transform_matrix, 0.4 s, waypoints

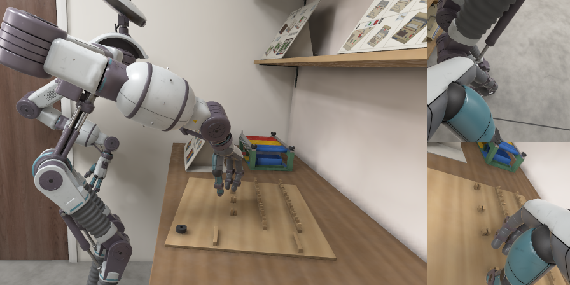R 338 -584 919, 1 -1 -100, 87 49 0, 36, tips 22 30 154, 34 86 155, 9 86 154. L -4 355 619, -53 33 -78, -1 92 39, 119, tips 21 14 152, 30 -130 154, 6 -130 154. Base. Camera -115 -1417 1280, 42 88 -23, 91 -42 6
right matrix: -0.490 0.872 0.010 0.338 0.872 0.490 -0.013 -0.584 -0.016 0.002 -1.000 0.919; gripper: 0.036; thumb: 0.022 0.030 0.154; index: 0.034 0.086 0.155; middle: 0.009 0.086 0.154
left matrix: -0.849 -0.013 -0.528 -0.004 -0.219 0.919 0.329 0.355 0.481 0.395 -0.783 0.619; gripper: 0.119; thumb: 0.021 0.014 0.152; index: 0.030 -0.130 0.154; middle: 0.006 -0.130 0.154
base: 0.000 0.000 0.000

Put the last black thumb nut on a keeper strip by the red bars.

right matrix: -0.844 0.536 0.005 0.186 0.536 0.844 -0.002 -0.652 -0.005 0.001 -1.000 0.899; gripper: 0.037; index: 0.034 0.087 0.154
left matrix: -0.849 -0.013 -0.528 -0.004 -0.219 0.918 0.330 0.355 0.481 0.395 -0.783 0.619
